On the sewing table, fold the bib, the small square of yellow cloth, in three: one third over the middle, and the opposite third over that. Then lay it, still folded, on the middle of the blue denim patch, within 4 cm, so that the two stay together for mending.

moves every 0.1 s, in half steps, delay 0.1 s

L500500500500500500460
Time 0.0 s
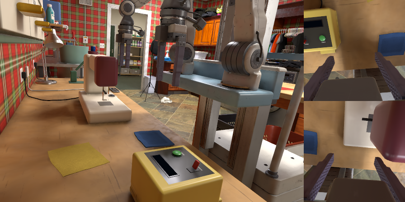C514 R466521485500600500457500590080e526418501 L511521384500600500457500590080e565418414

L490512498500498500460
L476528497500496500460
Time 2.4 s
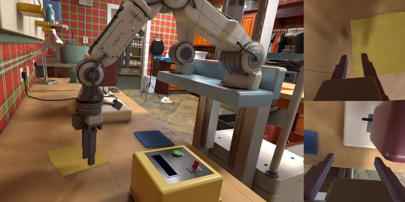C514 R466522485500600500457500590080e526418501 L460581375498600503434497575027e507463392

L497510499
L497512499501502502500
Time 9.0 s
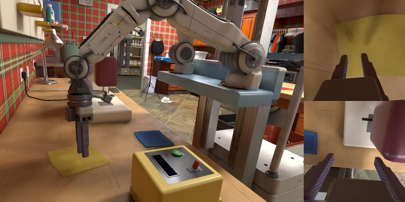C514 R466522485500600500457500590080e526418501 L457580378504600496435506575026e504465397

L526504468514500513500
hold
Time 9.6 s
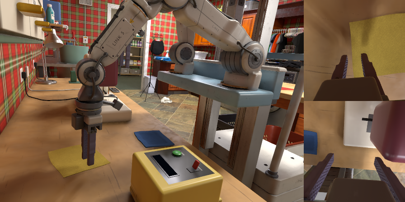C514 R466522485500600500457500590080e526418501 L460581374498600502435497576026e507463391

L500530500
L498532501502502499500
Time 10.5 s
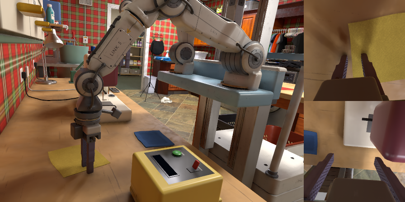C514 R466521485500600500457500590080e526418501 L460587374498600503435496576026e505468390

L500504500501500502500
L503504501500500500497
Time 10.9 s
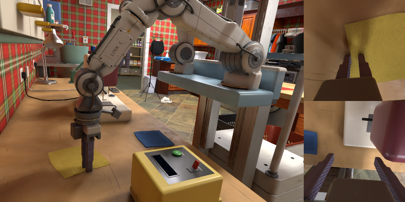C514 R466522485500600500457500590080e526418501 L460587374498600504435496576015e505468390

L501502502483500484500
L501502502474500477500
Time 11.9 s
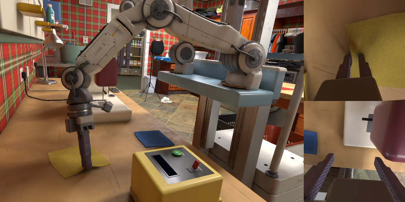C514 R466521485500600500457500590080e526418501 L460586374519596479438528573015e499474400

L502512499
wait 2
L502512499499500498493
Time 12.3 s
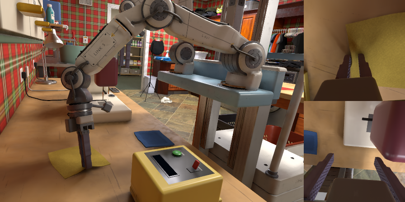C514 R466522485500600500457500590080e526418501 L460586374519596479438529573015e499474400

L502512499499500498493
hold
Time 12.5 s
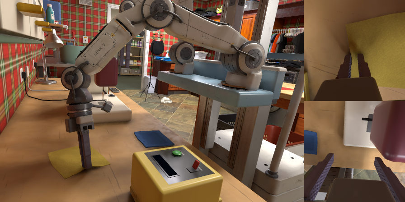C514 R466522485500600500457500590080e526418501 L459586374519596478438529573007e499475401

L503508501497498499500
L498494505
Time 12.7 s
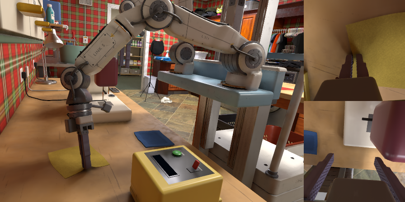C514 R466521485500600500457500590080e526418501 L459586374520596478438529573007e499475401

L493480513496500497500
L484464522494500497500
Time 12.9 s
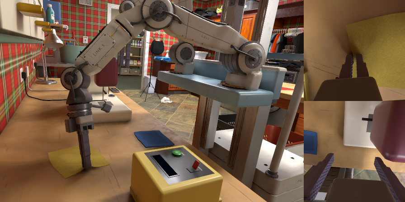C514 R466522485500600500457500590080e526418501 L459585374520595478438530572006e499474401

L475456529493500495495
L468460537490500494500
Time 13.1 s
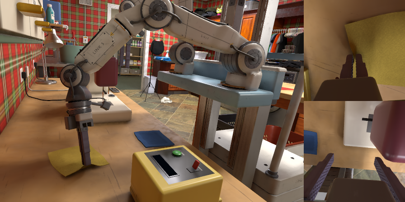C514 R466521485500600500457500590080e526418501 L458582376521595476438532572006e499474404

L465472541492500493500
L474486532
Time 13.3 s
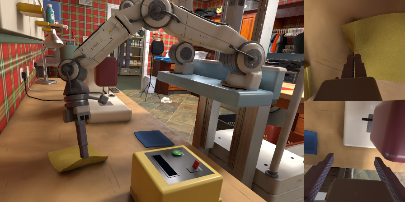C514 R466521485500600500457500590080e526418501 L456579379522594474438534571002e498474405

L487496518496500497500
hold
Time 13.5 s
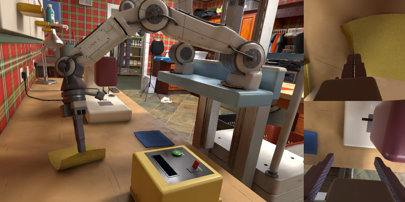C514 R466521485500600500457500590080e526418501 L453578382524593472439537570002e497476408

hold
hold
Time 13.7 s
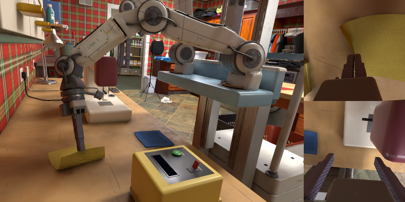C514 R466521485500600500457500590080e526418501 L453578383525593471439538570002e497477409

L500500500
L497500504
L486504516498500496500
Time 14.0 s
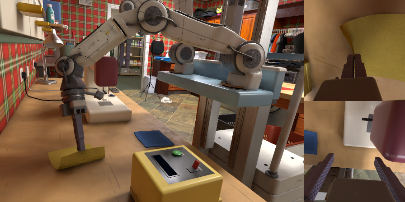C514 R466521485500600500457500590080e526418501 L453578383525593471439538570002e497477409

L473510530495500496500
L466522538494500494500
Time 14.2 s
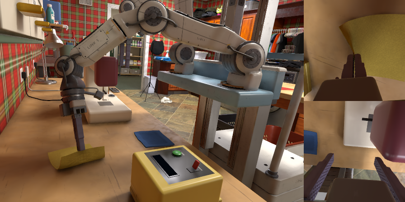C514 R466521485500600500457500590080e526418501 L452578383525592471439538570002e496478409

L466528538
L476528531496500497500
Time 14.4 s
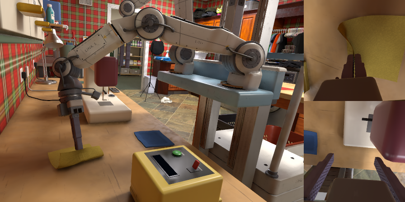C514 R466522485500600500457500590080e526418501 L449579387527591470440540569002e495483412

L483522523
hold
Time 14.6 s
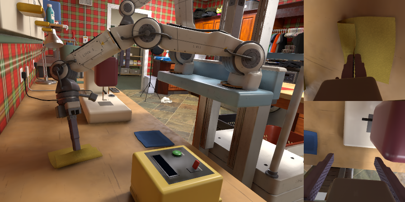C514 R466522485500600500457500590080e526418501 L446582389528591469441542569002e494489414

L496506505
hold
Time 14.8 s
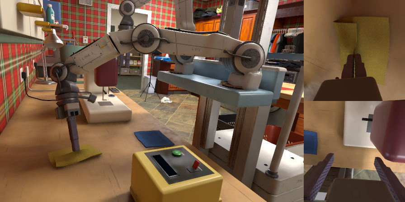C514 R466522485500600500457500590080e526418501 L445583391528591468441542569002e493492415

hold
L500500500500500500524
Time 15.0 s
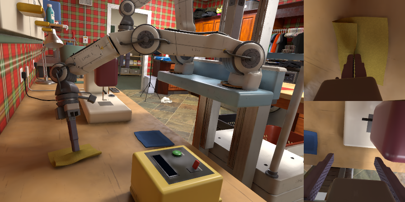C514 R466522485500600500457500590080e526418501 L445583391528591468441542569002e493493415

hold
hold
